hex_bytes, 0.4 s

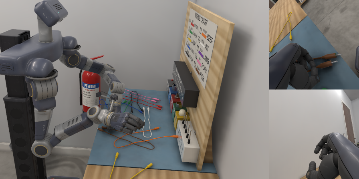R 76 551 852, 93 32 -19, 9 -69 -72, 11, tips 17 28 106, 18 66 108, 6 43 75, -10 40 66, -22 39 59. L -83 780 1157, 0 100 0, 9 0 100, 0, tips 19 -40 106, 19 -52 108, 7 -44 68, -10 -40 60, -21 -39 55. Base. Camera 786, 3 41 91, 100 -7 0

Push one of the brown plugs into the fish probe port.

800800800800800800E2A80080080080080080080080080080080080080080080065B83683F800800800FE67F982181A7F87E681A8017FF7DB8027F27E57F47F87E1800800800
